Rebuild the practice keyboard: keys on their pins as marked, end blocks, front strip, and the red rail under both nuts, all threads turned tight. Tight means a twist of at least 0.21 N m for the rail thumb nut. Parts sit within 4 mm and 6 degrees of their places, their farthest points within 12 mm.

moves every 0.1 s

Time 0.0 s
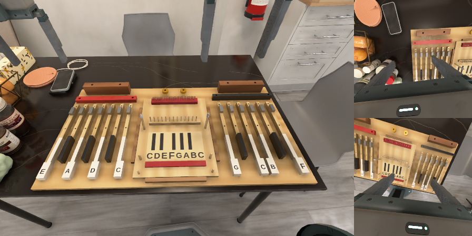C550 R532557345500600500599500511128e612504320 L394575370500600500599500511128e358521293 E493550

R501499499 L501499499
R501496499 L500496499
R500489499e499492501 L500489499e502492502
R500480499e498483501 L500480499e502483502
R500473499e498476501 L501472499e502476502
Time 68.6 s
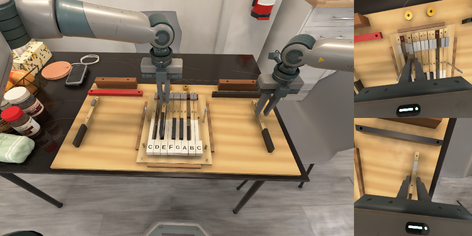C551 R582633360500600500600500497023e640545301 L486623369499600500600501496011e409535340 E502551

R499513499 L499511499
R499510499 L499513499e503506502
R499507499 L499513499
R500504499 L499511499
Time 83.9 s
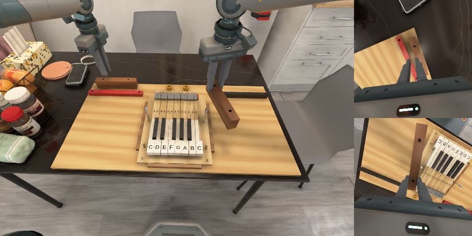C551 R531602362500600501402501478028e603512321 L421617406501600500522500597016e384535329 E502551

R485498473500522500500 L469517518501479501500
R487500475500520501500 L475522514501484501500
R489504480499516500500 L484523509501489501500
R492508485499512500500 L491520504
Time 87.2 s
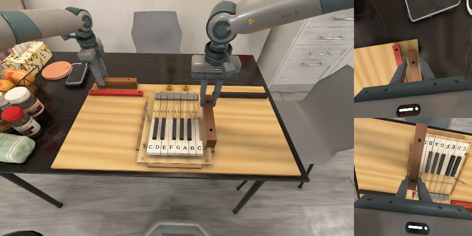C551 R525612354500600500400500504028e599512324 L413632411500600500504500600042e386545332 E502551

R503508501
hold
R502504500
R500503498
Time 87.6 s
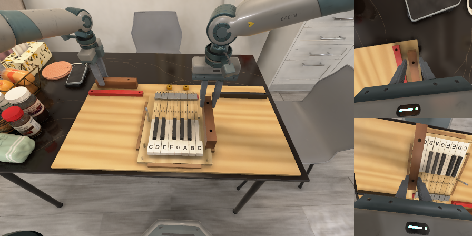C551 R526613354500600500400500504028e599513324 L413632411500600500504500600042e387545332 E502551

R498503497
hold
R499503497
R500506498
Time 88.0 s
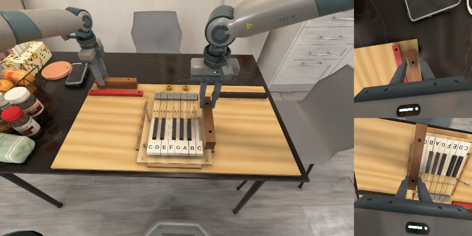C551 R525614353501600501400501504028e598513324 L413632411500600500504500600042e386545332 E502551

R501510499
R501516500
R501520500
R501522499
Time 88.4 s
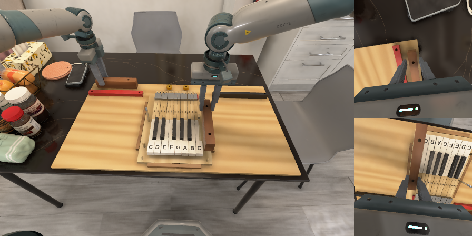C551 R525618354501600500400501504028e598515325 L413632411500600500504500600042e386545332 E502551

R501522499
R501522499
R501522499
R501521499
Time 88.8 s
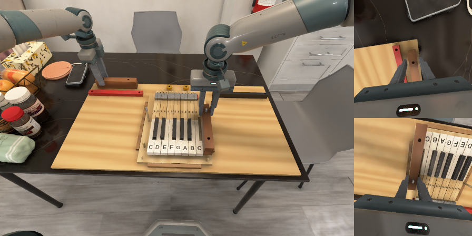C551 R525624353500600500400500504028e597519327 L413632411500600500504500600042e386545332 E502551

R500520499
R500519499
R500517499
R501515499
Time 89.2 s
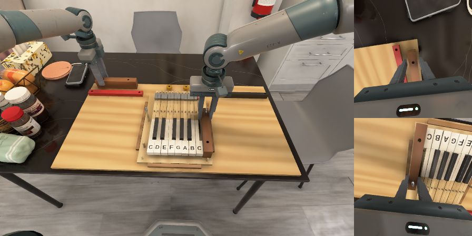C551 R525629353501600500400501504028e596522329 L413632411500600500504500600042e386545332 E502551

R501512499
hold
hold
R501505499
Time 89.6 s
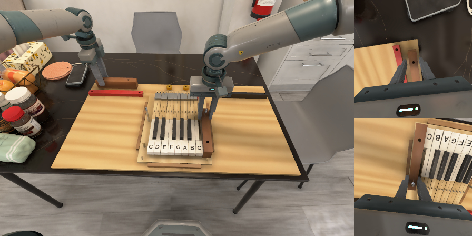C551 R525630354500600500400500504028e597523329 L413632412500600500504500600042e387545333 E502551

R501500499e498498500
R501499499
hold
hold
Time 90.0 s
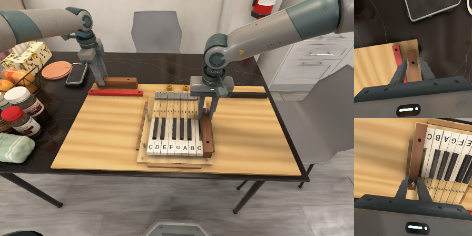C551 R525629353500600500400500504028e596522328 L413632411500600500504500600042e387545332 E502551

hold
hold
R500499499500500500510 L500499499500500500460
R500499499500500500506 L500499499500500500460
L500499499500500500463
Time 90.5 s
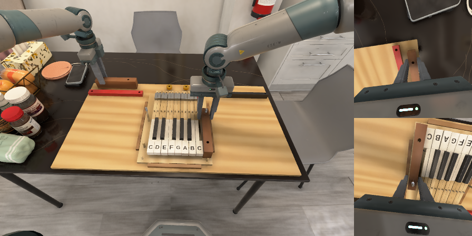C551 R525629353500600500400500504034e596522328 L413632411500600500504500600028e386544332 E502551

hold
R501498499 L501498498
R501493499 L501492498
R501485499 L502483497500501500500
R500472499 L508469492500506500500
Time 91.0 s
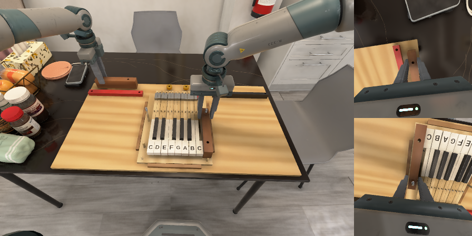C551 R525628353500600500400500504034e597521327 L413631411499600500504500600028e386544331 E502551

R501462499 L516459485500511500500
R504462501500497500500 L524456477500517500500e493473491
R508468505500493500500 L530460472500521500500
R513478510500487500500 L532466469500524499500
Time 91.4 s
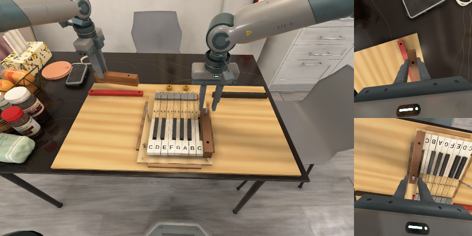C551 R526616354500600500400500501034e599515325 L419618405499600501520499598028e383535329 E502551

R518486515500482500500 L533472468499525499500
R522492517500479500500 L533475468499525499500
R524496519500477500500 L533477468499525500500
R525498519500477500500 L533479467499525500500e501487497
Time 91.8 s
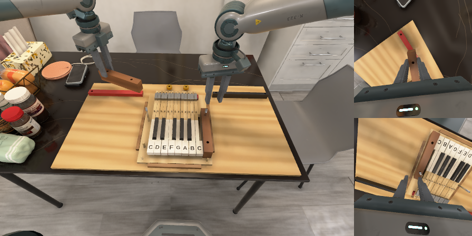C551 R532613359500600500402500479034e604517323 L429610395499600501547500588028e380530325 E502551

R525500519500476500500 L533481467500525500500e502488498
R525502519500476500500 L533483468500525499500e503489499
R525503520501476500500 L533484468499525499500
R524504520501476500500 L533485468499525499500
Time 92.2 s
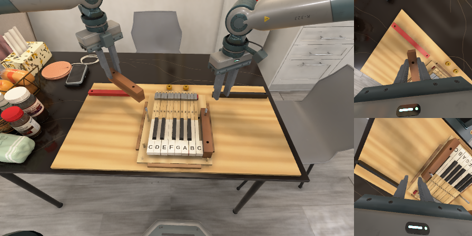C551 R540613366500600500411500454034e609521322 L440604385500600501570499571028e380526324 E502551

R524504519501476500500e509511499 L533487468499525500500
R524505519500476500500 L533488468500525500500
R524505520500476500500 L532489468500525500500
R525506520500476500500 L532490467499525500500
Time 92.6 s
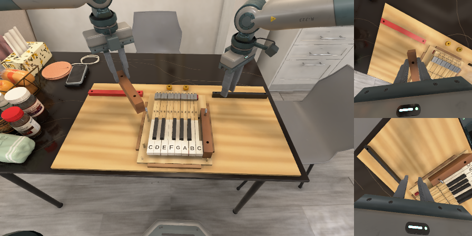C551 R548615373500600500427500432034e612524321 L450601375500600501587500549028e382523324 E502551

R525507520501476500500 L533492468499525499500
R525507519501476500500 L533494468499525500500
R524508519501476500500 L532497468499524500500e514496507
R524509519500476500500 L531500468499524500500e516497508
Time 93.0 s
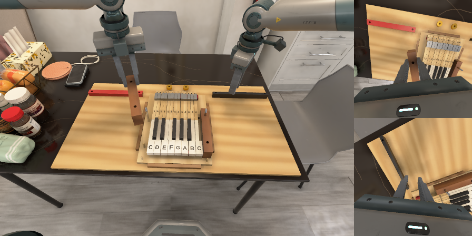C551 R556618379500600500448500415034e615529321 L461599365500600501597500522028e385522326 E502551

R524509520500476500500 L529504470499523499500e516500509
R524510520500476500500 L524512476499519499500
R523511519501476499500 L518520482500514499500
R522512518501478499500 L511522489
